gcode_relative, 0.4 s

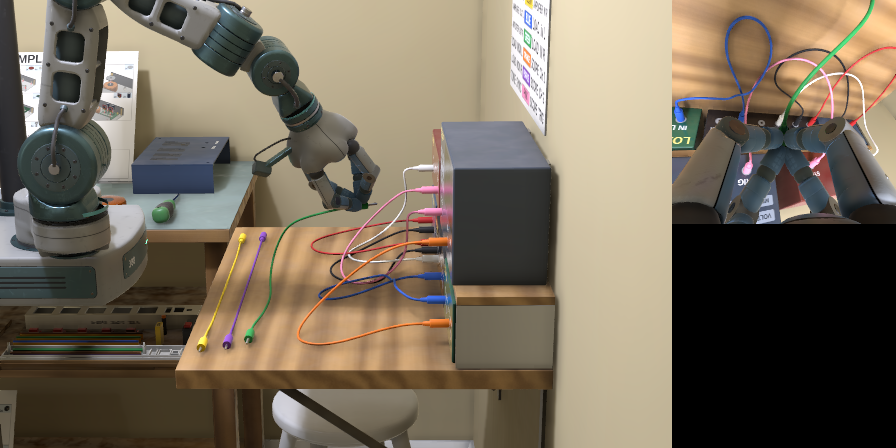R 536 -34 151, 46 33 -83, 34 79 51, 6, tips 0 -14 155, 14 0 155, 0 11 153, -8 0 153. Base. Camera 567 -1697 604, -4 96 -29, 100 3 -2

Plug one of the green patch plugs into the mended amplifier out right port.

G91 G1 X30.4 Y-48.8 Z-26.9 A0.6 B2.4 C-13.9 S0.0
M100 (thumb) 0.0 3.9 -2.1
M100 (index) -5.0 0.0 -4.0
M100 (middle) 0.0 -6.0 -3.9
M100 (ring) 6.0 0.0 -4.1
